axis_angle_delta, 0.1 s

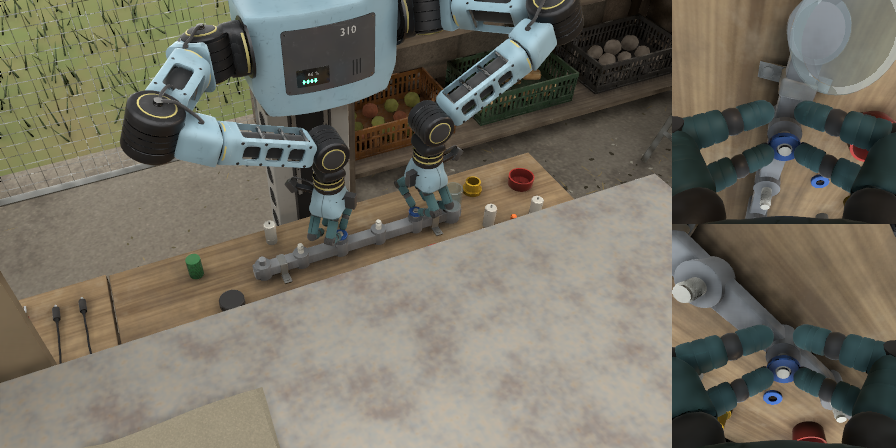R 333 -90 848, 0 1 -100, -74 67 0, 12, tips 19 -14 109, 19 14 109, -19 15 109, -19 -16 110. L 339 112 848, 0 -1 -100, 97 24 0, 12, tips 19 14 109, 19 -14 109, -19 -15 109, -19 16 110. Base. Camera 1195 -385 1783, -67 24 -70, 36 93 -3

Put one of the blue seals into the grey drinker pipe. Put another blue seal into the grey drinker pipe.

right position: 0.1 0.0 -1.9; rotation: -0.55 0.84 -0.01 0.4; gripper: 1.2; thumb: 0.0 0.0 0.0; index: 0.0 0.0 0.0; middle: 0.0 -1.4 -0.9; ring: 0.0 1.5 -1.1
left position: 0.1 0.0 -1.8; rotation: 0.77 0.58 -0.25 0.3; gripper: 1.2; thumb: 0.0 0.0 0.0; index: 0.0 0.0 0.0; middle: 0.0 1.4 -1.0; ring: 0.0 -1.5 -1.2
base: 0.0 0.0 0.0
